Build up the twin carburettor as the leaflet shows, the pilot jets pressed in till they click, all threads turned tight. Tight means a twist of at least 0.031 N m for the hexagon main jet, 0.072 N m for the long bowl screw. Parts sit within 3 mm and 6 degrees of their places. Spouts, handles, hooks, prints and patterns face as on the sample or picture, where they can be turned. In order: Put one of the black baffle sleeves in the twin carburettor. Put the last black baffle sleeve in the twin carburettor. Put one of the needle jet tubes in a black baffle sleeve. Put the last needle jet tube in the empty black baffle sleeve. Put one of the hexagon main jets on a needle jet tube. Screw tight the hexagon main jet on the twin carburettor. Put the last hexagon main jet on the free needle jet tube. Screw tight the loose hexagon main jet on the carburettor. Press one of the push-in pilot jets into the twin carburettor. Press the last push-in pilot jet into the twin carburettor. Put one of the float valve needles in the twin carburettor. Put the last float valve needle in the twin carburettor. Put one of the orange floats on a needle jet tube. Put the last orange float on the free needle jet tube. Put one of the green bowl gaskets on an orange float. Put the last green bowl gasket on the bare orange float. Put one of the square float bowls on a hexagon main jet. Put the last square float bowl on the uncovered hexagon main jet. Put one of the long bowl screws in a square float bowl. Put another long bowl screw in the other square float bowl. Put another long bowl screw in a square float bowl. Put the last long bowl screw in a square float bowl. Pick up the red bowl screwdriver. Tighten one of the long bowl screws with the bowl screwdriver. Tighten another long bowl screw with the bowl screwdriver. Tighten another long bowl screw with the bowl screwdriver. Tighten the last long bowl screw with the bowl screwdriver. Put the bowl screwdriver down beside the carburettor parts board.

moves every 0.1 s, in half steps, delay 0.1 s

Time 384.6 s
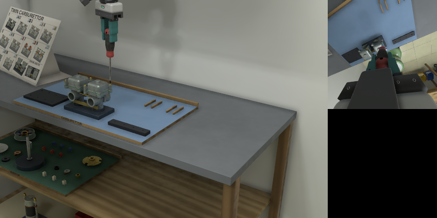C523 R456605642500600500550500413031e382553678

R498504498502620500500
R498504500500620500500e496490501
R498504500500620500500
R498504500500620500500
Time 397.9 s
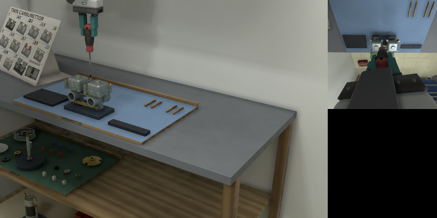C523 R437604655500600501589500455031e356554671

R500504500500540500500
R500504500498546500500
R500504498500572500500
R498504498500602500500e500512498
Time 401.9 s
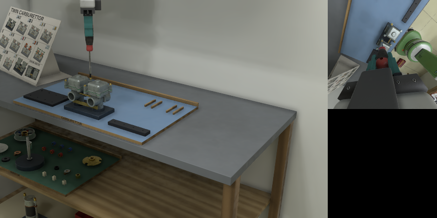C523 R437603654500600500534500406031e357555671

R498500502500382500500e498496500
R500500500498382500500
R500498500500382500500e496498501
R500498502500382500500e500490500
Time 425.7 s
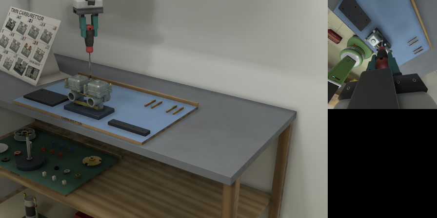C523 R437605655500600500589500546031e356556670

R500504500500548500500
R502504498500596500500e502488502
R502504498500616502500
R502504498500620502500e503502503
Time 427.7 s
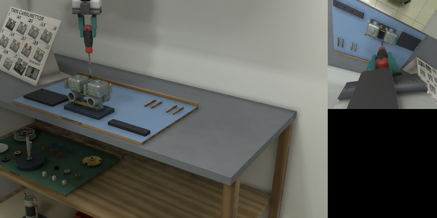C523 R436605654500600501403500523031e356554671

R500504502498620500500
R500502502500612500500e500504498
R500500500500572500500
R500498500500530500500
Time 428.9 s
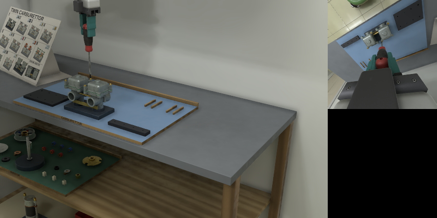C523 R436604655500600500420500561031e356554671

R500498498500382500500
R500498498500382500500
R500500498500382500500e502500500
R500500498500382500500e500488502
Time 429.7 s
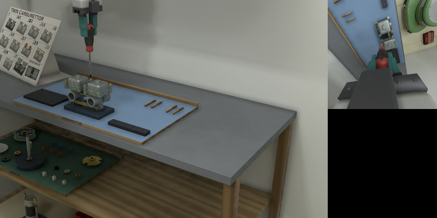C523 R436604654500600500451500413031e356555671

R502500498500382500500
R500498500500384500500
R500498502500384500500e502508498
R500498502500382500500e496490501
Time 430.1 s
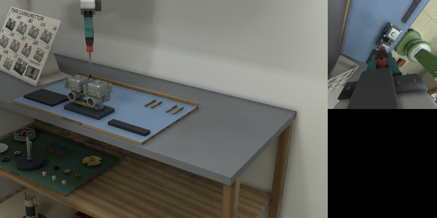C523 R437604654500600500534500406031e357556671

R500500500500382500500
R500500502500382500500e496490501
R500498502500382500500e500490500
R500498502500382500500e498496500
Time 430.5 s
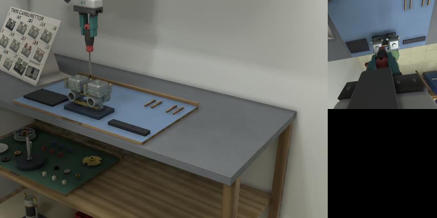C523 R437604655500600500593500464031e356554671

R500500500500382498500
R500502500500390500500
R498504500500430500500e500508498
R500510500
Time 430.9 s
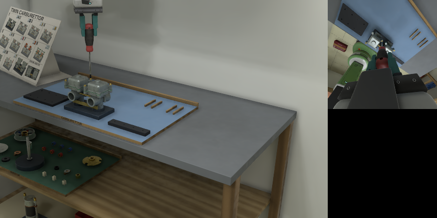C523 R437604655500600500590500544031e356556671

R500508500500496500500
hold
hold
R500504498500548500500
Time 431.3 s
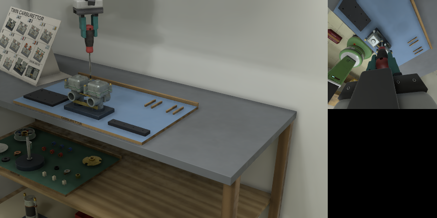C523 R437605655500600500589500546031e356557670

R500504498500594500500
R500504498500616500500e500486502
R500504498500620500500
R500504498500620500500
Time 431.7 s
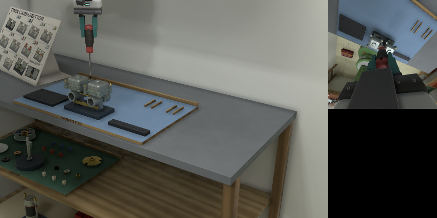C523 R437605655500600500599500485031e356554671

R500504498500614500500e504506499
R500504498500588500500
R500504498500560500500
R500504498500546500500
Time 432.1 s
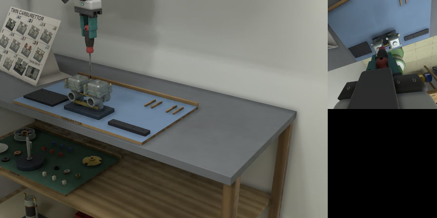C523 R437605654500600500565500424031e356555671

R500504498500542500500
R500504498500540500500
R500504500500546500500
R498504500500572500500e498508498
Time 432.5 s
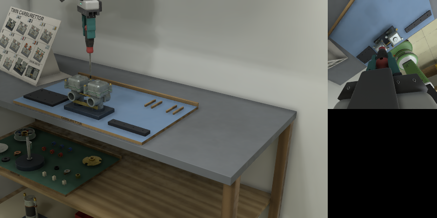C523 R437605654500600500536500407031e356554671

R498504498500602500500
R498504498500616500500
R498504500500620500500
R498504500500620500500e498508498
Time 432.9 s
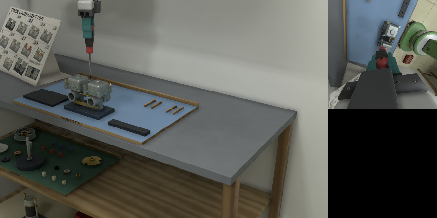C523 R437605654500600500471500404031e356554671

R498504500500620500500
R500504500500620502500
R500504500500616502500
R500498500500462500500e500502500
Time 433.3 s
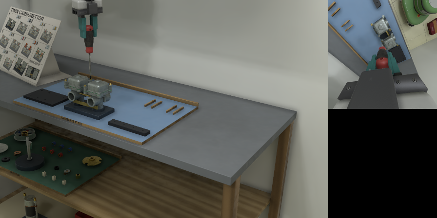C523 R436605654500600500405500468031e356554671

hold
hold
hold
hold
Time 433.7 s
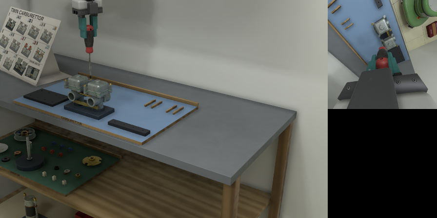C523 R436605654500600500423500436031e356555670

R500502498500536500500
R500502498500568500500
R498504498500554500500
R500504498500522500500
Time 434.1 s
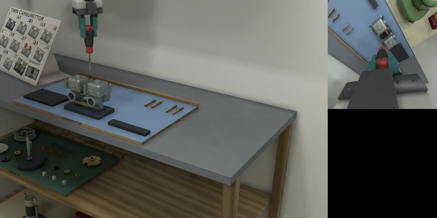C523 R436605654500600500408500460031e356554671

hold
R500504500
hold
R500502500500500500500
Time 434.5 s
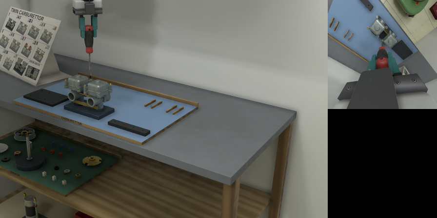C523 R436605654500600500407500464031e356555670

R500498498500494500500
R500494498500492500500
R500490498e502504500
R500484500e500508500
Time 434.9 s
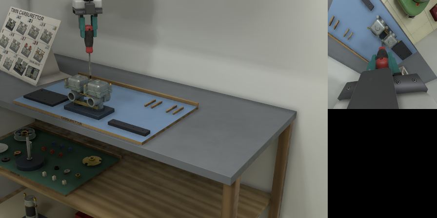C523 R436604654500600500408500460031e356555671

R500478500500498500500e504500501
R501476504500482500500e502488502
R502480511500458500500
R500490518500434500500
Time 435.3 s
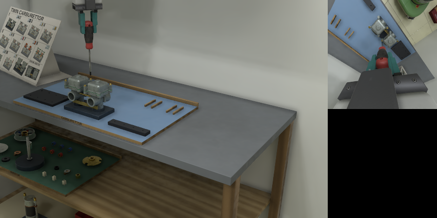C523 R436600655500600500412500452031e356554671

R502500521500418500500
R501506523500412500500e500506498
R501510523500410500500e500506498
R501514523500408500500e494498499
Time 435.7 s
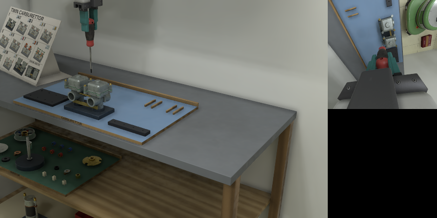C523 R437601660500600500462500408031e356555670

R503516523500408500500e498498500
R503516523500408500500e496502499
R501518523500410500500
R501518525500410500500
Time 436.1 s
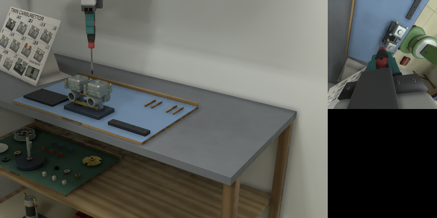C523 R437605665500600500527500404031e355556670

R502520527500408500500
R502522527500408500500e501522496
R502522527502408500500e503522497
R502524527502410500500e501522496
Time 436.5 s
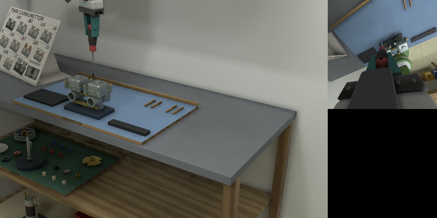C523 R438609670500600500576500435031e356561669

R502526529500410500500e501524496
R502528531500408498500
R502530531500408500500
R501532533500410500500
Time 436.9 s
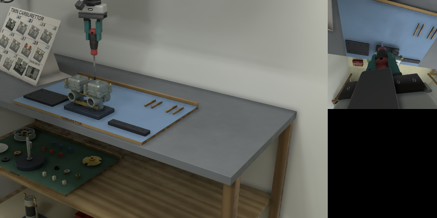C523 R438615677500600500600500504031e356567668

R501536535500410500500e506532491
R501540533502412500500e506532491
R502542529502418500500e506532491
R501544523500438498500
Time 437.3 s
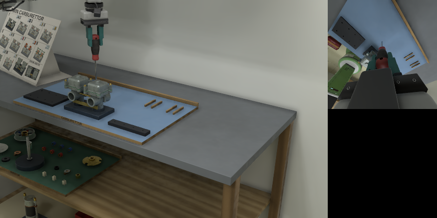C523 R438623683500600500582500557031e358575666

R499542512500466498500
R499534504500486500500
R500522502
R500512500
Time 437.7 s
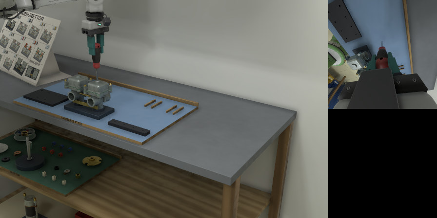C523 R438631686500600500566500575031e358580664

hold
hold
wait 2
R500504500500500500507
R500508502
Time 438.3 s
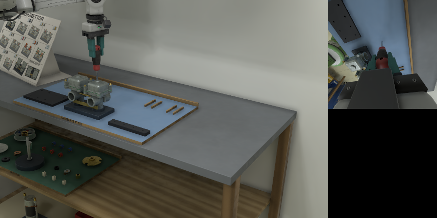C523 R438632686500600500567500575031e358580664

R492508507
R483504515
R467506528
R460510536
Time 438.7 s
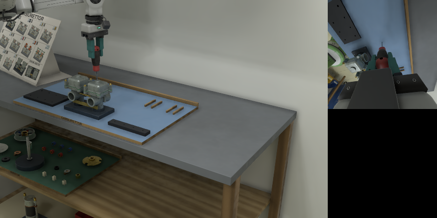C523 R435633689500600499567500575032e356580663

R457514540e473492490
R457516538
R457520538
R458522536
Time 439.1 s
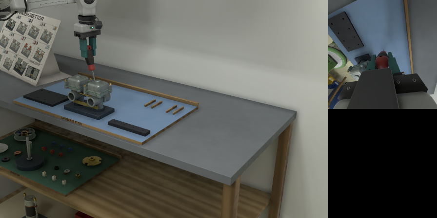C523 R427636696500600499567500575032e351580661

R460526534
R462530535
R464532533e489502494
R467534532
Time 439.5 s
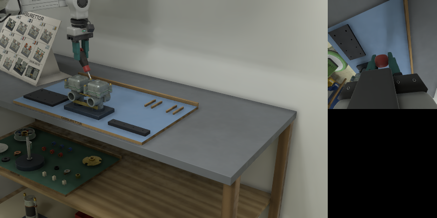C523 R419642703501600499567500575032e349581659

R467538528
R470540526
R472544525
R473546523
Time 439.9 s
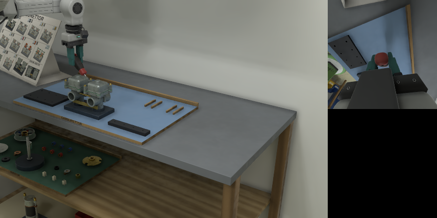C523 R411651710501600500567500575032e348584657

R475548519
R480550518e507512495
R485552515e511514498
R485554513e513516497
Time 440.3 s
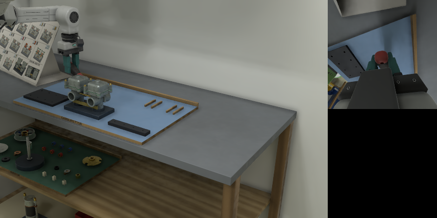C523 R407661714501600500567500575032e350587656

R487554512
R490548510
R493534505
R497518503
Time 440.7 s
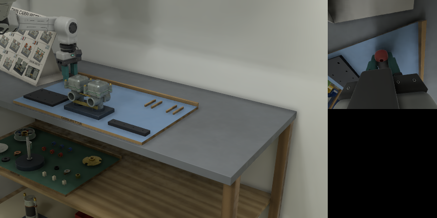C523 R405672716500600500567500575032e353591655

R498508502
hold
hold
R500500500502500502511
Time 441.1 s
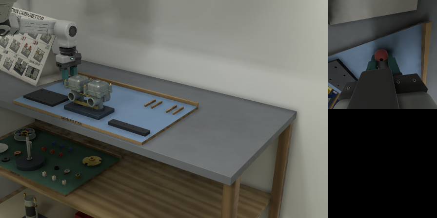C523 R405673716501600500566500575031e353591655

hold
hold
hold
hold
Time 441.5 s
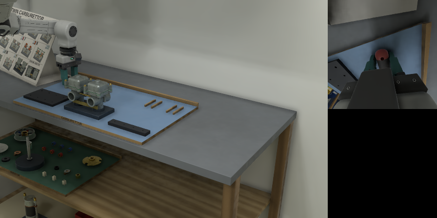C523 R405673716500600500567500575042e353591655

hold
R500492500
R500478500
R498454500500500498540
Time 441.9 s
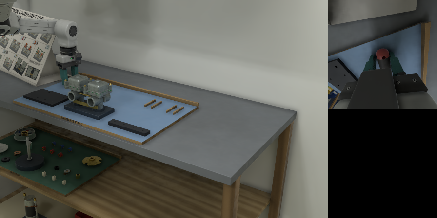C523 R405671716500600500567500575042e353590655

R498428500500500498540e474468507
R498408498500500500540e473456513
R499396496500500500540e473454513
R499402496498500500540e478458510
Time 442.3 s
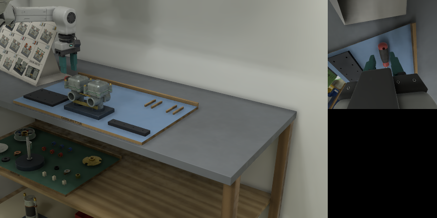C523 R404653716500600501567499575050e347583657

R498418498498500500540e484462509
R500442500500500500534
R500466498
R500484498
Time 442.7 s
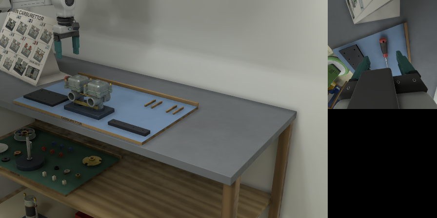C523 R404640715500600501567499574091e344577658

hold
R500500500
hold
hold
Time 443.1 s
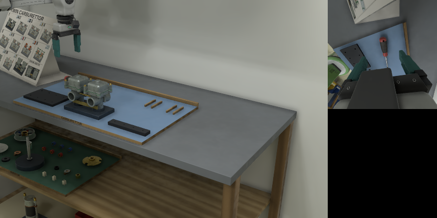C523 R404640715500600501567499575093e344576658

hold
hold
hold
hold
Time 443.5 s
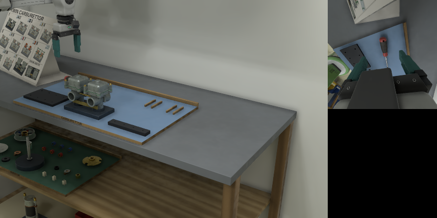C523 R404640715500600501567499574093e344576658

hold
hold
hold
hold
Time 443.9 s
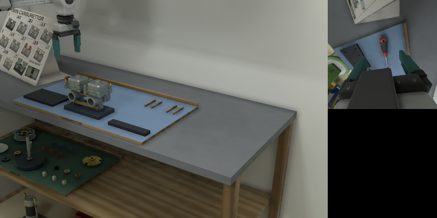C523 R404640715500600501567499574093e344576658

done
